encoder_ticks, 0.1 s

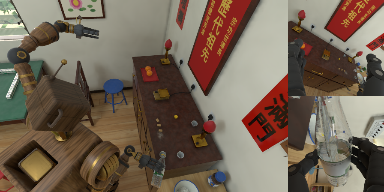R joints -26 -3 134 -84 -85 74, 294 -460 69, 8 -99 -11, -3 -12 99, 56, tips 0 -39 145, 23 34 146, 0 35 146, -23 35 146. L joints -16 144 72 40 60 -141, 664 355 585, 63 -73 -24, -55 -65 52, 126, tips 0 76 145, 23 -74 147, 0 -74 147, -23 -74 147. Torso joints 793. Camera -46 -501 1191, 55 33 -77, 56 -83 5
1747,2014,3575,1088,1077,2887,56,0,-39,145,23,34,146,0,35,146,-23,35,146,1862,3688,2866,2508,2733,441,126,0,76,145,23,-74,147,0,-74,147,-23,-74,147,793

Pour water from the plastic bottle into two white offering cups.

1746,2009,3579,1089,1082,2907,41,0,-20,140,23,23,144,0,24,144,-23,24,144,1866,3684,2869,2503,2732,443,126,0,76,145,23,-74,147,0,-74,147,-23,-74,147,793
